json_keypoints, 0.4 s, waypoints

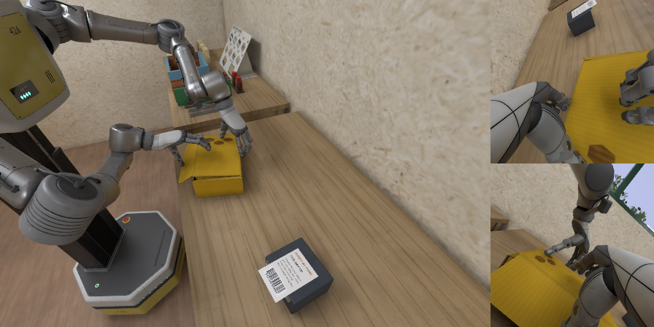R 527 4 104, 49 10 -87, 85 17 50, 104, tips 9 -11 133, 25 111 135, 6 113 136, -12 114 131. L 663 59 93, -16 15 -98, -73 65 22, 104, tips 9 9 133, 25 -113 135, 7 -112 135, -11 -113 132. Base. Camera 737 -632 614, -3 74 -67, 100 -1 -6
{"right": {"points": [468.1, -8.2, 207.9, 474.3, -6.8, 73.0, 579.4, 14.0, 134.8], "thumb": [8.7, -10.5, 132.9], "index": [24.8, 111.1, 135.3], "middle": [5.9, 113.0, 135.7], "ring": [-11.6, 113.8, 131.1]}, "left": {"points": [681.9, 41.5, 209.6, 617.6, 99.6, 106.1, 707.4, 19.0, 78.9], "thumb": [8.9, 8.9, 133.4], "index": [24.8, -113.3, 134.6], "middle": [6.7, -112.3, 135.5], "ring": [-11.1, -112.9, 131.8]}, "base": [0.0, 0.0, 0.000]}

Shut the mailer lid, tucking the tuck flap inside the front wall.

{"right": {"points": [475.4, -8.5, 193.5, 487.8, -6.1, 59.1, 590.0, 14.1, 125.8], "thumb": [9.2, -10.4, 132.6], "index": [24.9, 112.8, 134.6], "middle": [5.9, 113.8, 135.3], "ring": [-11.7, 113.0, 130.8]}, "left": {"points": [683.4, 39.7, 209.3, 617.4, 98.9, 107.5, 707.0, 18.9, 78.1], "thumb": [8.9, 10.2, 133.3], "index": [25.8, -110.9, 135.7], "middle": [6.7, -112.4, 135.5], "ring": [-11.0, -112.3, 131.8]}, "base": [0.1, 0.0, 0.000]}
